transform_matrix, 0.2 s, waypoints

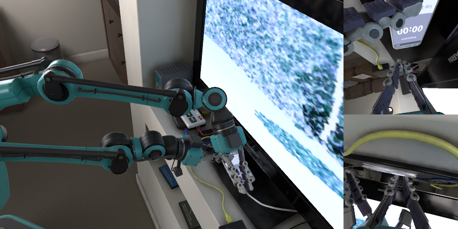R 824 413 44, 74 54 -41, -59 81 0, 13. L 901 307 61, 54 -44 -72, 69 72 8, 10. Camera 889 -229 757, -27 70 -66, 93 37 1
right matrix: -0.327 -0.589 0.739 0.824 -0.239 0.808 0.539 0.413 -0.914 0.000 -0.405 0.044; gripper: 0.013
left matrix: -0.484 0.686 0.543 0.901 0.537 0.723 -0.435 0.307 -0.691 0.081 -0.718 0.061; gripper: 0.010

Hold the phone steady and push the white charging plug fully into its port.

right matrix: -0.327 -0.589 0.739 0.824 -0.239 0.808 0.539 0.412 -0.914 0.000 -0.405 0.037
left matrix: -0.485 0.687 0.541 0.900 0.533 0.723 -0.440 0.306 -0.693 0.075 -0.717 0.059; gripper: 0.000
